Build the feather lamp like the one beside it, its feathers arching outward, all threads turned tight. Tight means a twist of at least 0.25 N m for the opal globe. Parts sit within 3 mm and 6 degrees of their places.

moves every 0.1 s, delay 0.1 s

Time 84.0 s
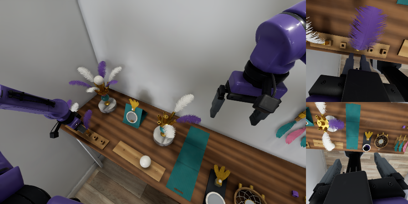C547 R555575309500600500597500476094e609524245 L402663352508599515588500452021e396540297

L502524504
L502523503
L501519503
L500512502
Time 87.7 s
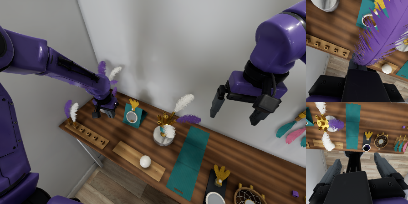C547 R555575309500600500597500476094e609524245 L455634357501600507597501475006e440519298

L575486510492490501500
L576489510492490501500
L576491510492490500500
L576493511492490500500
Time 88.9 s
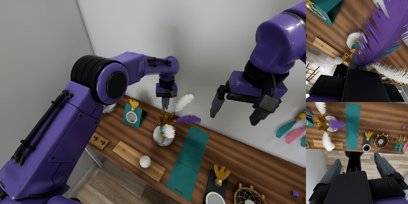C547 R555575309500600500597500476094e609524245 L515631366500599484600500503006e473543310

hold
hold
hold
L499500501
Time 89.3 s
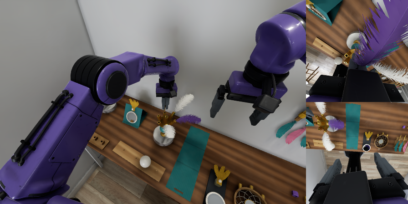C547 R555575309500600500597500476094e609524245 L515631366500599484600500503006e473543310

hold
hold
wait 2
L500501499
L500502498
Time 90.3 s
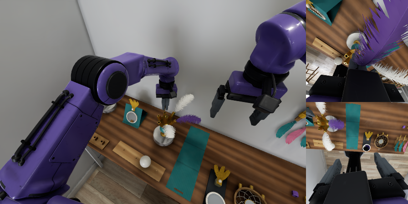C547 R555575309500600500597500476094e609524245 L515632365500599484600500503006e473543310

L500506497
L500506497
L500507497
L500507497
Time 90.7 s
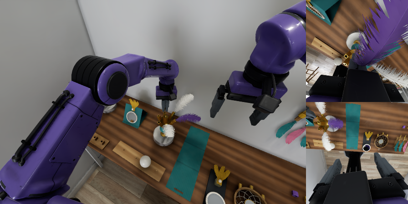C547 R555575309500600500597500476094e609524245 L515634364500599484600500503006e473543310

L500507497
L500507497
L500506497
L500504498
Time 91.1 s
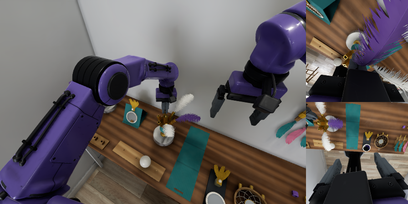C547 R555575309500600500597500476094e609524245 L515637363500599484600500503006e474544310

L500502499
hold
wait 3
L500500499
hold
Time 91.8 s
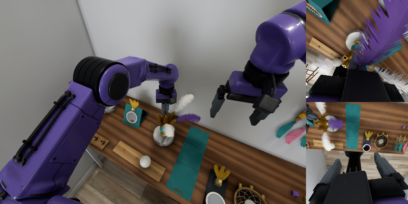C547 R555575309500600500597500476094e609524245 L515637363500599484600500503006e474544310

hold
hold
L501500500500500500515
hold
hold
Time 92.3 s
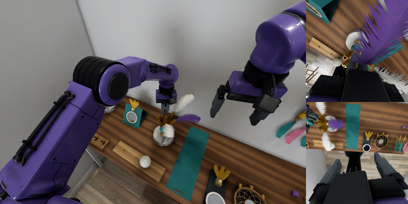C547 R555575309500600500597500476094e609524245 L515637363500599484600500503021e474544310

hold
L499495500
L499484502
L498472504
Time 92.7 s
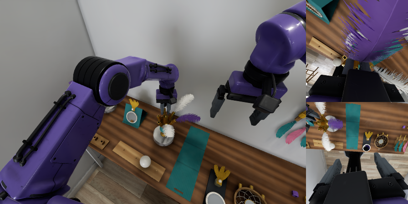C547 R555575309500600500597500476094e609524245 L515636363500599484600500503021e474543309

L497463506
L486465504501501500500
L466476500502504500500
L444490496503506500500
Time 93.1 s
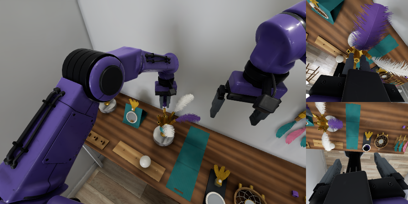C547 R555575309500600500597500476094e609524245 L511624364500599486600500502021e470536307

L429500493504508500500
L421504493505508500500
L418507493505509500500
L418509494505509500500
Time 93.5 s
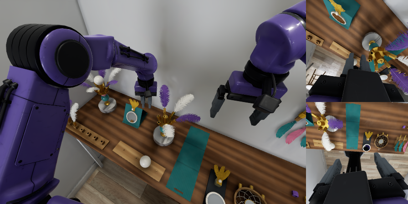C547 R555575309500600500597500476094e609524245 L485625362499600492600500492021e456524303

L419512494505509500500
L419513496505509500500
L419514497505509499500e448494493
L419515498505509499500e446499493
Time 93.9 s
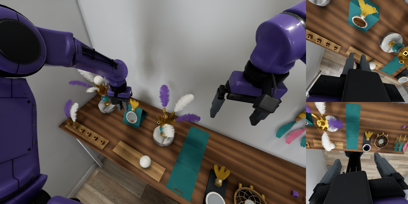C547 R555575309500600500597500476094e609524245 L456629360500600498598500481021e439520300

L419516498506509499500
L419518499506509500500
L420518501505508499500
L421520502505508499500
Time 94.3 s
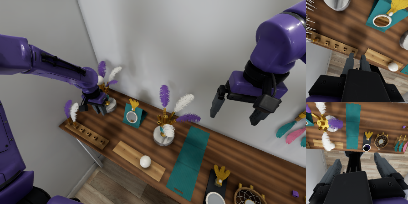C547 R555575309500600500597500476094e609524245 L428635359502600504595499470021e420522297

L421522503505508499500
L421525504505509499500
L422528506505508499500
L425533507505508499500
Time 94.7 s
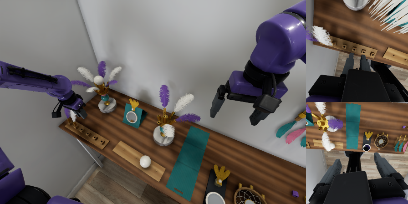C547 R555575309500600500597500476094e609524245 L401644361505599510592499460021e401532294

L431539509505507499500e455550494
L443541509504506499500
L461539508503504500500
L478529506
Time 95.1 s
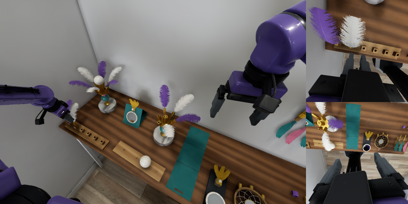C547 R555575309500600500597500476094e610524245 L381658363509599514588499453021e388549293

L491516505
hold
hold
hold
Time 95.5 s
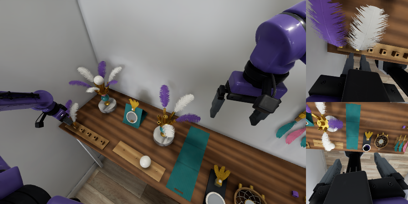C547 R555575309500600500597500476094e609524245 L378662364508599515588500452021e387553294

hold
L500508501
L501516502
L502523503
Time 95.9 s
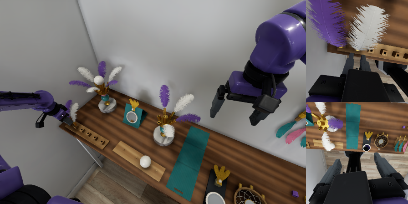C547 R555575309500600500597500476094e609524245 L378664364508599515588500452021e387554295

L502524504500501500500
L502523504
L501519503
L501512502
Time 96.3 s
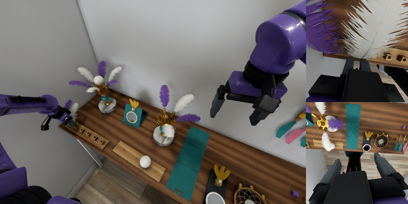C547 R555575309500600500597500476094e609524245 L379672366508599514588500452021e388560298

L501505501
hold
L500500500500500500497
hold
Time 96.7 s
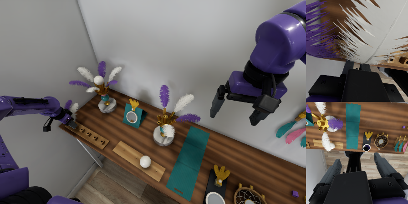C547 R555575309500600500597500476094e609524245 L379674366508599514588500452018e388561299

L500500500500500500497
hold
L500499500500499500497
hold
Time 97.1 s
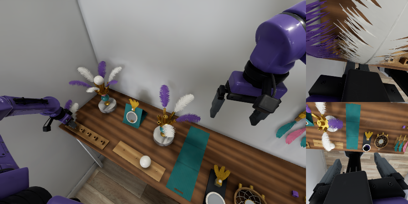C547 R555575309500600500597500476094e609524245 L379674366508599514588500452012e389561299

L500500500500500500497
hold
hold
hold
L500498499505500497497
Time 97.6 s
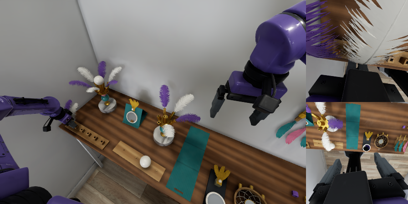C547 R555575309500600500597500476094e609524245 L379674366508599514588500452010e389562299

L499497498508500495500
L499493498508500495500
L500488498
L501478499502500499500
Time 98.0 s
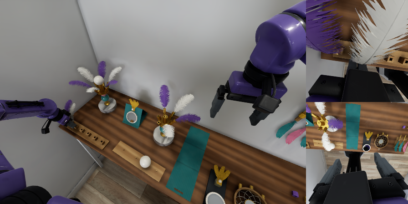C547 R555575309500600500597500476094e610524245 L379672366512597522588500452007e384561293

L503468500
L510453500500499500497
L518441498499498501500
L531437495498495501500
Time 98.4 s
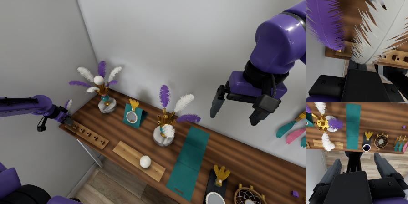C547 R555575309500600500597500476094e609524245 L381660365513596523588500452006e385550289

L543440493497490501506
L556449492496485501500
L564458492495481502500e554446505
L570467491494478502500
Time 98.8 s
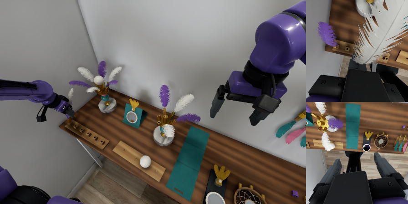C547 R555575309500600500597500476094e609524245 L396640364508597522593500464005e399529289

L574474491493476501500
L576480491492474500500
L578485492492472500500
L579488493491471499500
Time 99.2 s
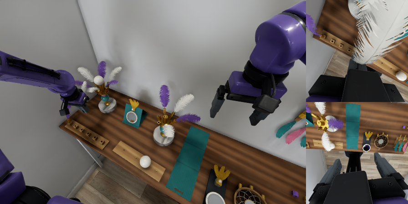C547 R555575309500600500597500476094e609524245 L421631361501599516600500493006e424517293

L581491493491470498500
L581493494491469497500
L582495495492469497500
L582498495492468496500
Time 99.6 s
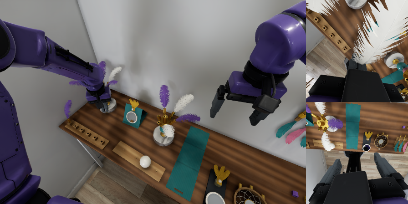C547 R555575309500600500597500476094e609524245 L448627359498600505595500530006e446516294

L583499496492468495500
L583501497492467494500
L584502499492467493500
L582505500493468493500
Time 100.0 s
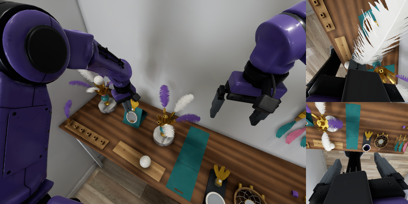C547 R555575309500600500597500476094e609524245 L476626358503600497577500564006e462520296

L578507502494470493500
L564510501496477494500e519519510
L547511501498484495500e508516511
L527509500499492497500e501510509
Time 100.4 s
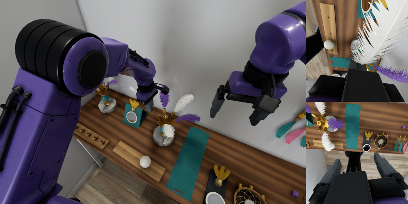C547 R555575309500600500597500476094e609524245 L501629359511599493552500586006e470527299

hold
hold
hold
hold
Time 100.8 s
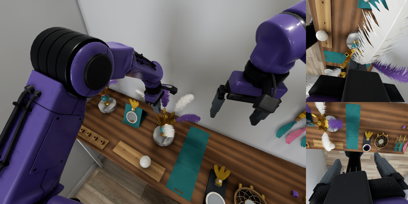C547 R555575309500600500597500476094e609524245 L506630359514599493547500588006e470528300

hold
L501502500
L501504500
L501505500
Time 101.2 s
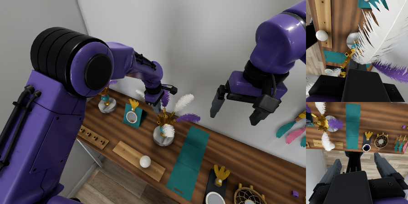C547 R555575309500600500597500476094e609524245 L506631359514599493547500588006e470528301

L502506499
L502506499
L503506498
L502506498
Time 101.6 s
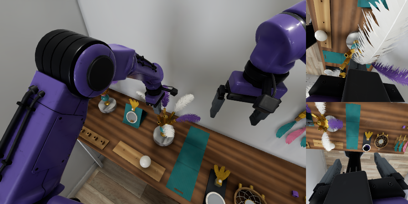C547 R555575309500600500597500476094e609524245 L506633359514599493547500588006e471529301

L503507498
L502507498e499503504
L503506499e498503504
L502506499e497503504
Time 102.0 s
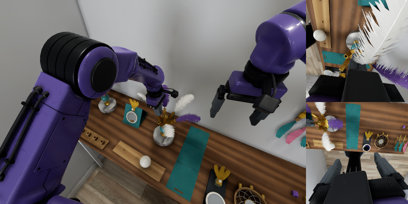C547 R555575309500600500597500476094e609524245 L507635358514599493547500588006e471530302

L503506499e498503503
L502506498e499503503
L502504499e499502502
hold
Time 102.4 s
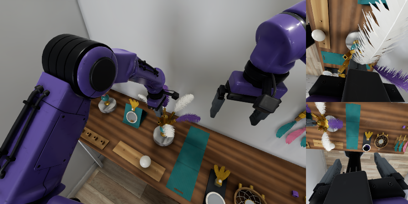C547 R555575309500600500597500476094e609524245 L508637358514599493548500588006e470531303

hold
hold
L500500500500500500515
hold
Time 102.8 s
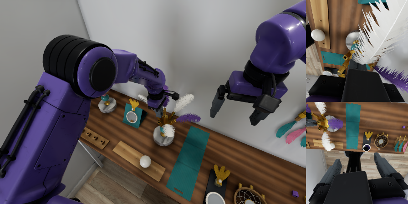C547 R555575309500600500597500476094e609524245 L509637358514599493547500588006e470531303

hold
hold
L499495500
L497484501
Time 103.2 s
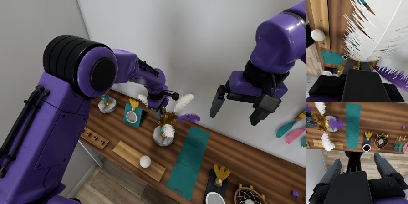C547 R555575309500600500597500476094e609524245 L508637358514599493547500588021e470531303

L495470502
L493457503
L486448504500502500500
L473442505500506501500
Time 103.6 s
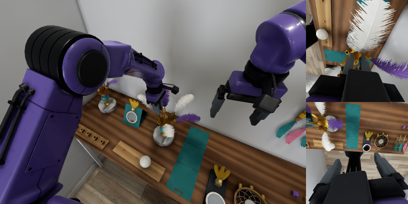C547 R555575309500600500597500476094e609524245 L506624359514599493548500588021e467525299

L455447506501511502500
L438460507502517503500
L425477507502521504500
L419492507503524504500
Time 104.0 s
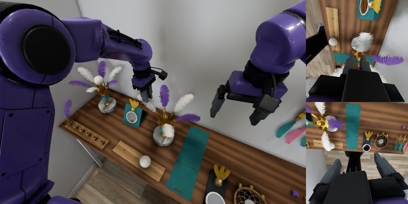C547 R555575309500600500597500476094e609524245 L487609361510599493562499578021e455517295

L416503506503526504500
L417511506504527504500
L418516505504527504500
L419520505505526504500
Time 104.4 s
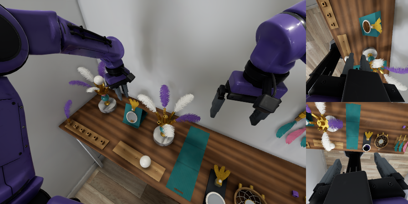C547 R555575309500600500597500476094e609524245 L459611363504600496584499555021e440515294

L419523505505526504500e453507501
L419526505505526503500
L420528505505526502500
L421530505505525502500
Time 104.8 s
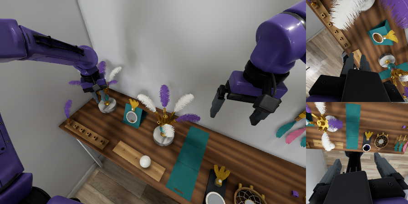C547 R555575309500600500597500476094e609524245 L431619365501600501596499526021e423518294

L423532505506525502500
L424533505506525502500
L425535505506525501500e446534495
L426537504505525500500e446541494
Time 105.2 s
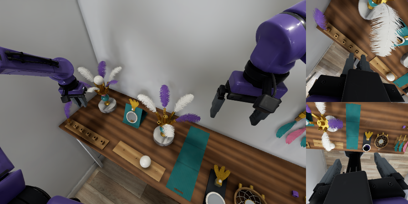C547 R555575309500600500597500476094e609524245 L404630367501600507600499496021e405528293

L427540505505525500500e449547493
L429543505505524500500e455553494
L433547506505523500500
L440551506505521500500
